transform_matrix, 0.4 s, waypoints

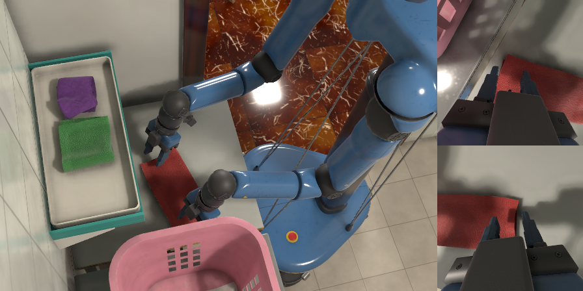R 585 -26 901, 34 22 -91, 47 -88 -3, 44. L 532 201 901, 40 6 -92, 37 -92 10, 44. Base. Camera 680 728 2514, -16 -41 -90, -97 24 6
right matrix: 0.811 0.475 0.342 0.585 0.423 -0.880 0.218 -0.026 0.404 -0.032 -0.914 0.901; gripper: 0.044
left matrix: 0.841 0.369 0.396 0.532 0.376 -0.924 0.064 0.201 0.390 0.095 -0.916 0.901; gripper: 0.044
base: 0.000 0.000 0.000

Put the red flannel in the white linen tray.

right matrix: 0.846 0.268 0.461 0.579 0.190 -0.959 0.208 -0.027 0.498 -0.089 -0.863 0.880
left matrix: 0.848 0.166 0.503 0.528 0.187 -0.982 0.008 0.203 0.496 0.087 -0.864 0.879; gripper: 0.043
